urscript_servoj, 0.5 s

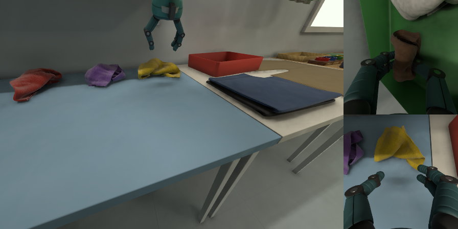R joints 137 56 -124 94 -94 44 -20, 655 -170 139, 50 -1 -86, 0 -100 1, 69, tips 0 -44 146, 12 42 146, -12 43 147. L joints 76 92 -77 126 -126 102 -30, 376 493 41, 1 70 -72, 0 -72 -70, 17, tips 0 21 146, 12 -13 147, -12 -13 147. Torso joints 410. Base. Head -20 35. Camera 182 -30 175, 77 -28 -58, -34 -94 0
servoj([2.3944, 0.9713, -2.1630, 1.6447, -1.6337, 0.7682, -0.3473]) # right
rq_move(115) # right
set_thumb([0.000, -0.044, 0.146]) # right
set_index([0.012, 0.042, 0.146]) # right
set_middle([-0.012, 0.043, 0.147]) # right
servoj([1.3223, 1.6017, -1.3491, 2.2023, -2.1980, 1.7802, -0.5313]) # left
rq_move(220) # left
set_thumb([0.000, 0.021, 0.146]) # left
set_index([0.012, -0.013, 0.147]) # left
set_middle([-0.012, -0.013, 0.147]) # left
set_torso([0.410])
set_base([0.000, 0.000, 0.0000])
set_head([-0.3492, 0.6188])

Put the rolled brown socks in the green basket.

servoj([2.3935, 0.9697, -2.1623, 1.6423, -1.6322, 0.7686, -0.3487]) # right
rq_move(113) # right
set_thumb([0.000, -0.044, 0.145]) # right
servoj([1.3266, 1.6007, -1.3415, 2.2103, -2.1869, 1.7810, -0.5247]) # left
rq_move(92) # left
set_thumb([0.000, 0.051, 0.145]) # left
set_index([0.012, -0.048, 0.147]) # left
set_middle([-0.012, -0.048, 0.147]) # left
set_base([0.000, 0.000, 0.0002])
